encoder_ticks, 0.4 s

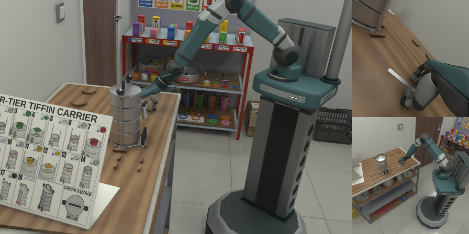R joints 43 46 104 -11 0, 516 -403 908, 5 -5 -100, 73 -68 7, 14, tips 17 27 106, 17 68 108, 7 43 74. Torso joints 702. Base. Camera 1574 612 1620, -70 -56 -45, -64 76 6
2537,2571,3228,1927,2050,14,17,27,106,17,68,108,7,43,74,702,0,0,2048

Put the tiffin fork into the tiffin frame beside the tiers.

2537,2576,3227,1923,2050,7,17,31,106,18,61,108,7,43,74,702,0,0,2048
